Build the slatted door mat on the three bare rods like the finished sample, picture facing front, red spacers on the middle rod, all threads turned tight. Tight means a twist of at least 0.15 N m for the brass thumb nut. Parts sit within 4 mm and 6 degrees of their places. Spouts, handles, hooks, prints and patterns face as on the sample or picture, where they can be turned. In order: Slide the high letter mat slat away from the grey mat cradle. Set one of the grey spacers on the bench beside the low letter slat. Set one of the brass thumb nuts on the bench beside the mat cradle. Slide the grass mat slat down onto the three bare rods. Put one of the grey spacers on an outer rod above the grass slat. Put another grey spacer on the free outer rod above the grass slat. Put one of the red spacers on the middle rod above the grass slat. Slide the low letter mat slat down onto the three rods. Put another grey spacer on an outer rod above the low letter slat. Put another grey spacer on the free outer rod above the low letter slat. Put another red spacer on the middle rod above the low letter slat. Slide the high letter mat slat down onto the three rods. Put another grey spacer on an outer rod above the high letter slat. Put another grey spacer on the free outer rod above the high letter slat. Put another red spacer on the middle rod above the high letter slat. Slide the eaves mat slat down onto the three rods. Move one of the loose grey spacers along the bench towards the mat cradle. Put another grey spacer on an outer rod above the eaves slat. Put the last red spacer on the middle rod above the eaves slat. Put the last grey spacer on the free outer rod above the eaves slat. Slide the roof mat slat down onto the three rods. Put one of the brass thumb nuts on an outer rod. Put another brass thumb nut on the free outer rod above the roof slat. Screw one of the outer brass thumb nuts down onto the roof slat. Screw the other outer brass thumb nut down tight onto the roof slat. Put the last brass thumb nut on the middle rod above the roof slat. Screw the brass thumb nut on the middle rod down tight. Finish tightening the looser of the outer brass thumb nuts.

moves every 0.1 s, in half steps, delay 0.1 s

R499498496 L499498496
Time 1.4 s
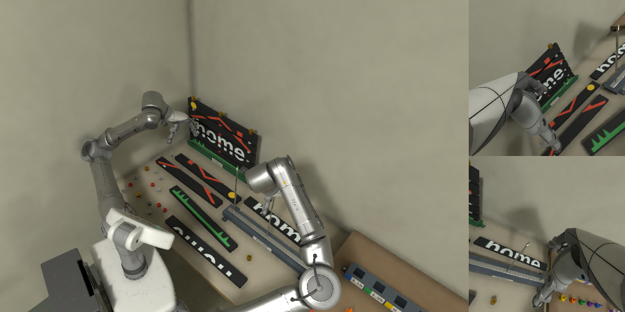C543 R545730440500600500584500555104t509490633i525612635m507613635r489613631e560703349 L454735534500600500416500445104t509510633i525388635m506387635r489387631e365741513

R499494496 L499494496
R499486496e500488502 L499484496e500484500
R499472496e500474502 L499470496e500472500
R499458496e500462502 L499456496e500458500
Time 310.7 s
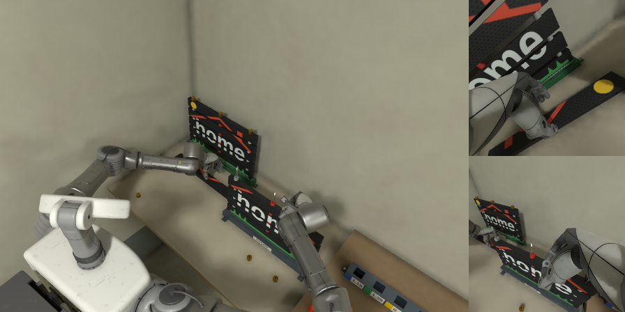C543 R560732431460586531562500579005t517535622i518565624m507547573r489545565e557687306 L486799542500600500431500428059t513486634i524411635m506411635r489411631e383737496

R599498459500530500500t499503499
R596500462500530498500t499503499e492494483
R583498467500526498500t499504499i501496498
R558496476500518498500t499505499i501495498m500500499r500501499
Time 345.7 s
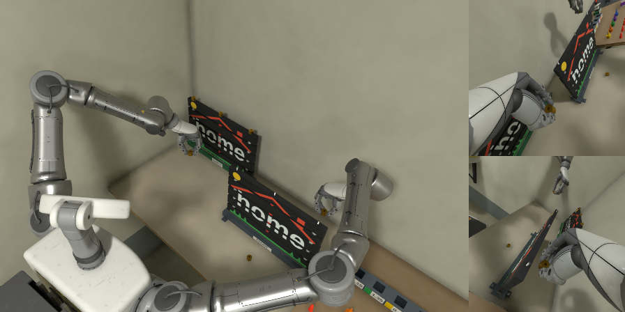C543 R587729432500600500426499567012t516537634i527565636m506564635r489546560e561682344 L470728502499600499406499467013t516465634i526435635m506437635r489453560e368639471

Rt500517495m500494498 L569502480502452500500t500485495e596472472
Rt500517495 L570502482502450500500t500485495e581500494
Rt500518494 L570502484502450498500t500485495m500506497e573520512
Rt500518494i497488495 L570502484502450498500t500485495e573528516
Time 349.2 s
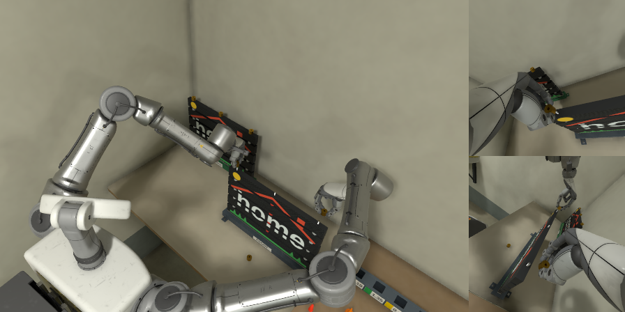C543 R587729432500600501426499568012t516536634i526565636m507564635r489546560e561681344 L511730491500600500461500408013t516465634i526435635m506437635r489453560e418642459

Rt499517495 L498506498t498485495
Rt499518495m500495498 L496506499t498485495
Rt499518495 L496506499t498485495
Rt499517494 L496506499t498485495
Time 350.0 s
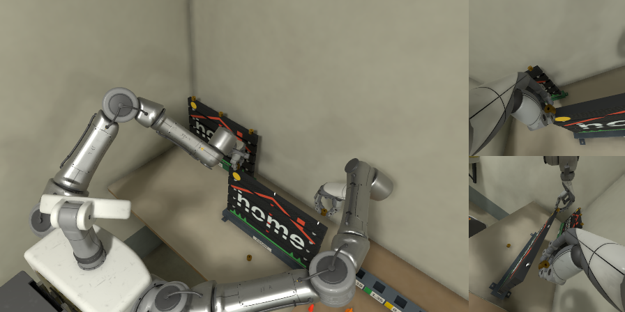C543 R587729432500600500426499568012t516536635i526565636m507564635r489546560e561681344 L511733490500600500461500408013t516465634i526435635m506437635r489453560e419643459

Rt498517495 L496498499t498485495
Rt498517495 Lt498485495
R495498497t498517495 Lt498485495
R492498492t498517494 Lt498485495
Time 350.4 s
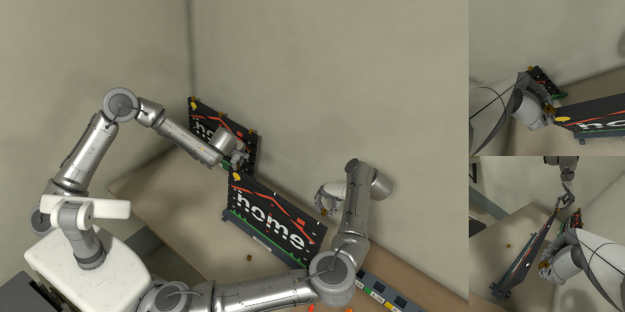C543 R587729432500600501426499567012t516536635i526565636m507564635r489546560e561681344 L511733490500600500461500408013t516465634i526435635m506437635r489453560e419643459

R487498487t498517494 Lt498485495
R481500482t498517494 Lt498485495m500505498
R479502478t498517495 Lt498485495
R481502480t498517495 Lt498485495
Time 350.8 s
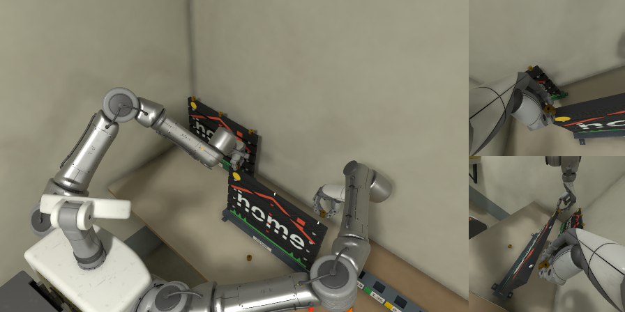C543 R584729429500600500426500567012t516536635i526565636m507564635r489546560e561681339 L511733490500600500461500408013t516465634i526435635m507437635r489453560e419643459

R484502483t498517495 Lt498485495
R490504490t498517495 Lt498485495
R493506495t498517494 Lt497485495
R495508497t498518494 Lt497485495
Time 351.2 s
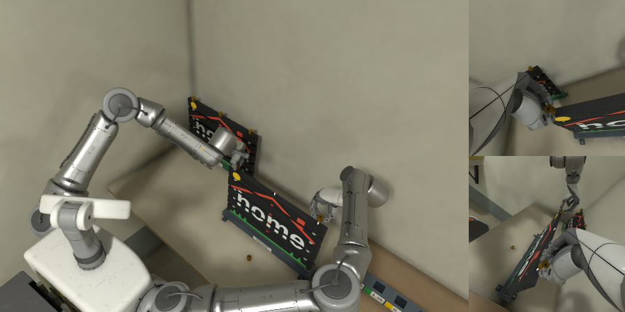C543 R582730426500600501426500568012t516536635i526565636m507564635r489546560e561681336 L511733490500600500461500408013t516465634i526435635m507437635r489453560e419643459

R496506499t498518494 Lt497485495
R496504499t498517495 Lt497485495
R496504499t498517495 Lt497485495
Rt498517495 Lt497485495
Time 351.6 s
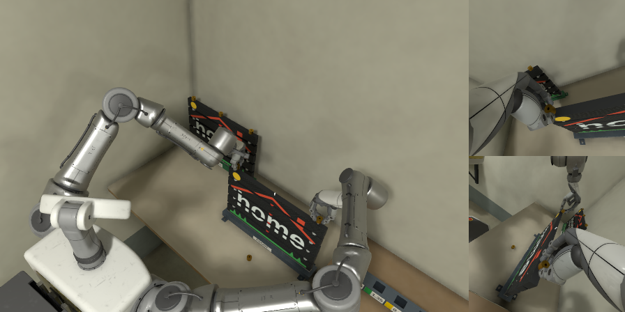C543 R582733426500600500426499567012t516536635i526565636m507564635r489546560e561682335 L511733490500600500461500408013t516465634i526435635m507437635r489453560e419643459

R496500499t498518494 Lt497485495
Rt498518494 Lt497485495
Rt498517494 Lt497485495
Rt498517494 Lt497485495
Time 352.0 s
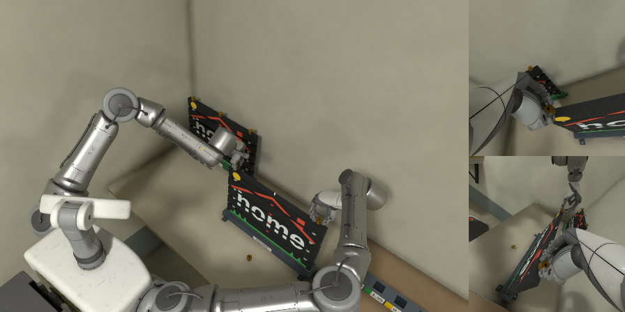C543 R582733426500600500426499567012t516536635i526565636m507564635r489546560e561682335 L511733490500600500461500408013t516465634i526435635m507437635r489453560e419643459

Rt498517494 Lt497485495
R496498499t500526490i497483493m500491495r500500501 Lt499476491i498513496m499510496r500501501
R496500499t501535485i496479491m499487493 L498500498t500468486i497517493m499514493
R496502499t501535484m499486493 L498502498t500467485i497518493
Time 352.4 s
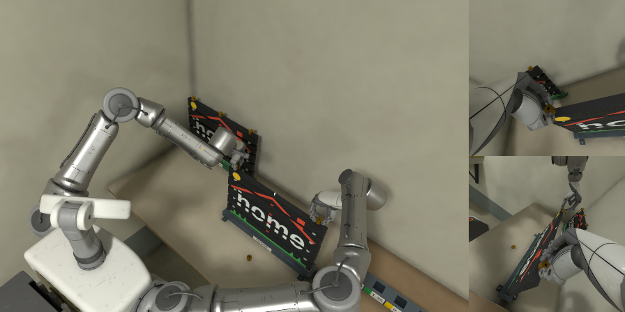C543 R582733426500600500426499567011t516537634i526564635m506564635r489546561e561682335 L511733490500600500461500408011t516464633i526435635m506438635r489454561e419643459

R498504498t501535484 L496504501t500467485i497519492m500515493
R498504498t501535484i496478490r500500499 L496504501t500467485r500500499
R496502501t501534485 L496504499t500467485
Rt501534485 Lt500467485
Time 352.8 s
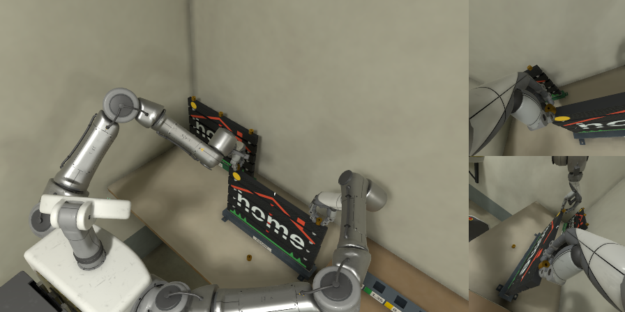C543 R582734426500600501426499567012t516536635i523565635m506563635r489546560e561683335 L511734491500600500461500408011t516463633i528435635m508437635r489454560e419644459

R496498499t501535484 Lt500467485i495518493
Rt501535484 Lt500467485
Rt500535484 Lt500467485
Rt500535484 Lt501467485
R496498499500510500500t500535484 L498498498500508500500t501467485
R496498499500524500500t500535484 L498498498500524500500t501467485
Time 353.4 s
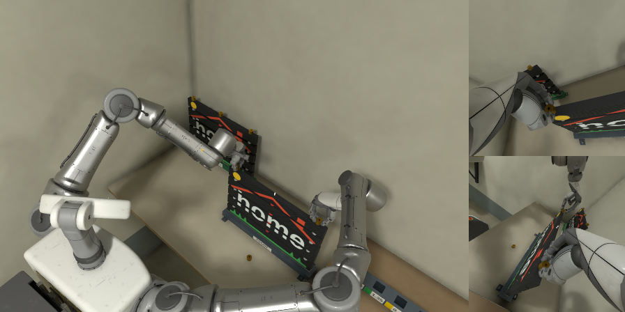C543 R582734426500600501427499568012t516536635i523565635m506563635r489546560e561683334 L511734491500600500461500408011t516464634i527435635m508437635r489454560e419644460

R496498499498550500500t499535484e493484461 L498498498498550500500t501467485e467510534
R496498499498584498500t499535484 L498500498498582500500t501467485
R497500497500600498500t499535484 L498500498498598498500t501467485e441532565
R497500497502598498500t499535484 L497500497500598498500t501467485
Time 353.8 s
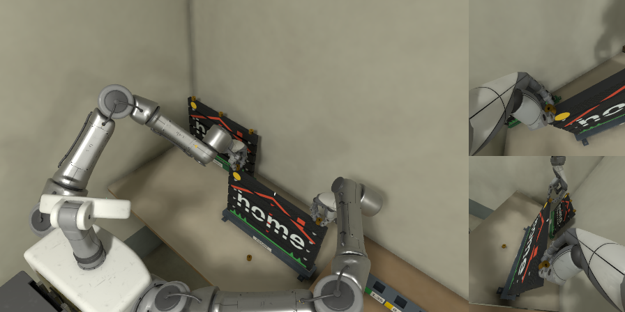C543 R582734426500600499472501596012t516536635i523565635m506563635r489546560e559678322 L511734491499600500419499441011t516464634i527435635m508437635r489454560e409647469

R497500497502592500500t498535484 L500500498500592498500t501467485i496519492e455578580
R498500498502590500500t498535484 L502500498500590500500t501467485e457624600
R496498501502590500500t498535484 L500500498498590500500t501466485e471656597
R496498501500596500500t498535484 L498498498498594500500t501466485i496518493e503668575
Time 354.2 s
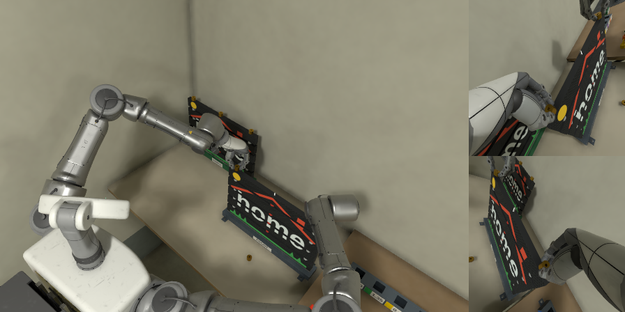C543 R582734426500600500529500596012t516536635i522565635m506563635r489546560e556676314 L512734491500600501400500494011t516464634i527436635m508438635r489454560e400668487

R498500498500604500500t497535485 L496498499498602500500t501466484i496517493
R498500498500610500500t497535485e508486564 L495500497498608500500t501466484
R498498498500614500500t497535485 L495500495498614502500t501467484i496518492
R498498498498614498500t497535484 L493500495497598503500t500482494i498510497m499508496
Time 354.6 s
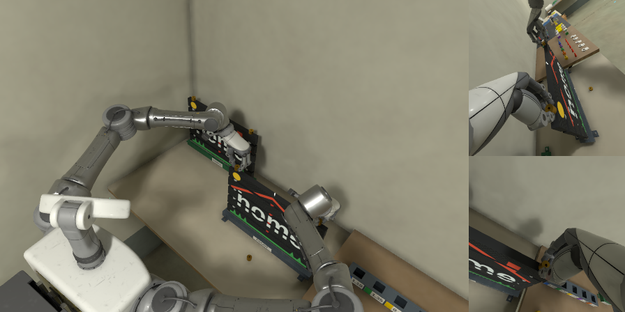C543 R582734426500600500587500550012t516536635i522565635m506563635r489546560e557674324 L512734491501600501422500563011t516463633i527435635m508438636r489454560e412690490

R498498498498614498500t496535484e500480615 L493500495497570503500t500501500i500501500m500501500
R498498498498612498500t496535484m501488494 L493500497498540502500i499500500m500500499
R498498498498612500500t496536484e486482618 Lt500501500i499500500m500500499
R496498499498598500500t497519494i500488496m500494498 Li500500499m500500499
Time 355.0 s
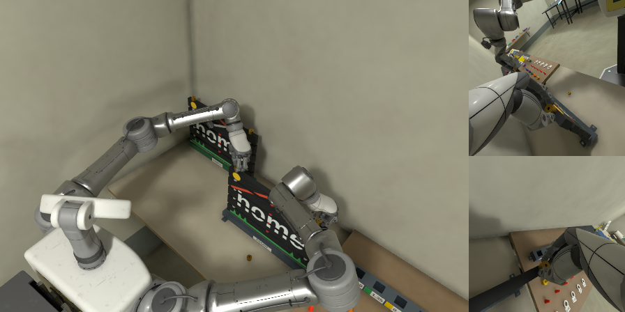C543 R582735426500600501596500471012t516535635i522565635m506563635r489546560e556670346 L512734490501600499457501590015t516466634i527433636m508436636r489454560e423693485

R496498501498570498500t500501500i500499500m499500500 L493500497t500501500i500499500m500499500
R496498499496540501500t500499500i500501500e489494550 Lt499504500i500496499m500496500r500500501
R496498499498516500500m500501500 Lt499506500i499493500m500491500r500502505
Ri499501500m500501500 Li499495500m499491500r500501506
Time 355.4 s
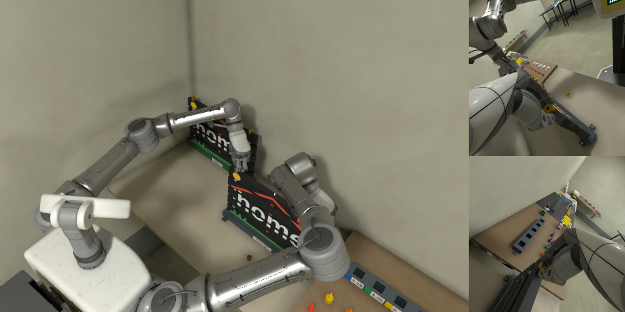C543 R582734426500600500574500433016t516533635i523566636m506563635r489546560e554668355 L512735490500600500457500590020t516468634i527431635m508432635r489454561e423693485

Rt500500499m500501500 Lt500502500i499498500m499496500r500501506
R496498499498500500500t499496499i499504499m500505499r500500501 Li499501500m499500500r500501506
Rt499493499i501507499m500509500r500498505 Lm500502500
Rt499495500i503508499m501507500r500499506 Lr500501503
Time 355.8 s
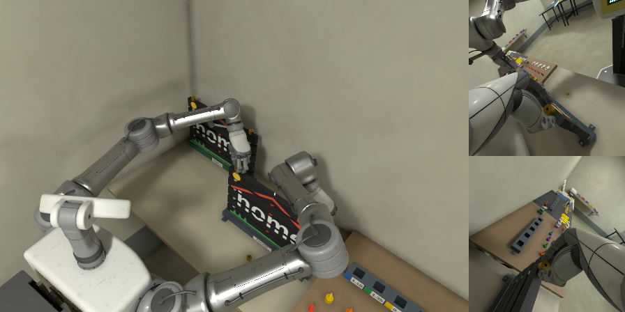C543 R582735426500600499574500432021t515531634i522569635m506567634r489546561e554668356 L512735490500600500457500590028t515471634i526427635m507427635r489456569e423693485

Rt500498500i503503500r500499506
R498496498500496500500t500501500i502499500r500499506 L496498499500496500500
R498498498500482500500r500499505 L496498499502482500500r500500501
R498498498502458500500i500498500 L496498499502462500500
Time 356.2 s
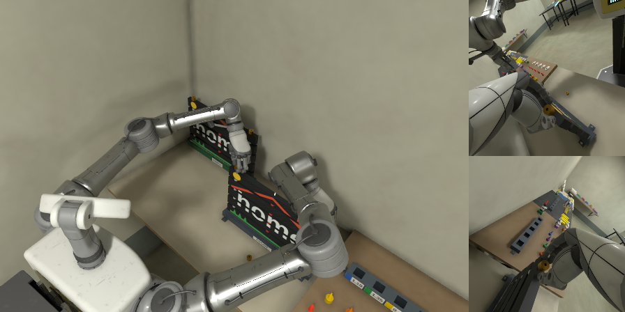C543 R582734426500600499575500434029t515528634i525574635m507572635r489544569e554668354 L512735490500600500455500589027t515471634i525428635m507428635r489457571e421693486

R496498499502426500500 L496496499500430500500e426486533
R495496497500400500500 L496496499500404498500
R495496497500390500500e511514403 L494496499502394498500e413444522
R498496498502388500500 L495496497500394498500
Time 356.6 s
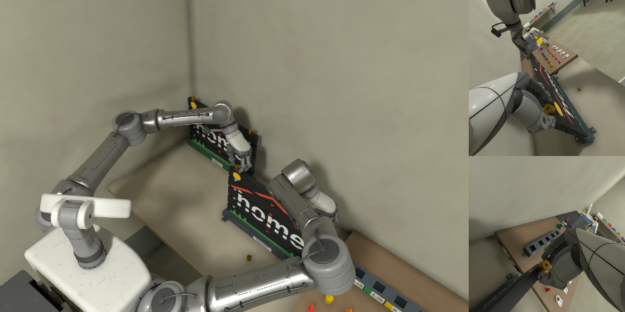C543 R582735426500600499599500485028t515529634i525572635m507572635r489544571e557670337 L512735491499600501415499553027t515471634i525428635m507428635r489457571e404686492

R498496498502394500500 L497496497499400496500
R498498498502398502500 L500498498501404496500
R498498500502398502500 L498498500502404498500e504436472
R498498500502396502500 L496498501500404498500
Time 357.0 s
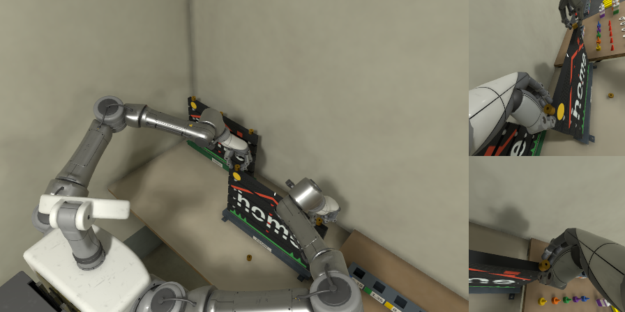C543 R581735426500600498582501557028t515529634i525572635m507572635r489544571e557674320 L512735490499600500401499484027t515471634i525428635m507428635r489457571e399671488

R498496500504400501500e495504468 L496498499502406498500
R498494500504406501500 L498498500502410500500
R498496500502408500500 L498498500502412500500e565476461
R498496500500408500500e513518528 L498498500502412500500
